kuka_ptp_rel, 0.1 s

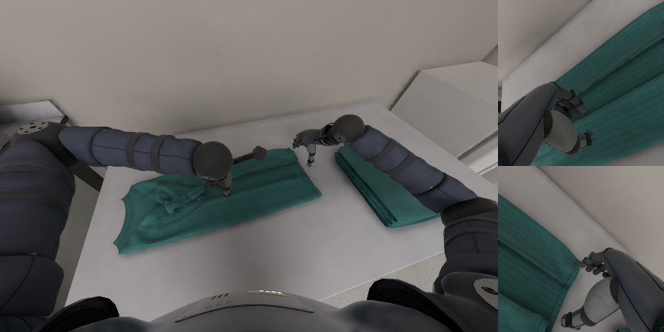R joints 46 53 -47 112 50 -71 31, 547 -231 78, 0 0 -100, 96 28 0, 85, tips 15 -4 124, 21 97 126, 4 97 125, -12 98 122, -27 94 107. L joints 86 28 -93 129 62 -101 117, 392 57 99, -20 -6 -98, -93 -30 21, 33, tips 15 -23 124, 21 -70 125, 4 -71 125, -13 -71 122, -27 -73 109. Torso joints 564. Base. Head -3 52. Camera 126 -4 549, 62 -3 -78, -5 -100 0

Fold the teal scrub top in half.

R: PTP_REL {A1 0.70, A2 -1.15, A3 -0.39, A4 -0.78, A5 0.24, A6 -0.43, A7 -0.74}
R: GRIP(85.1)
L: PTP_REL {A1 -0.05, A2 0.06, A3 0.03, A4 0.12, A5 0.08, A6 -0.27, A7 0.47}
L: GRIP(32.5)
SET_base({forward 0.0, left 0.0, turn_left -0.54})
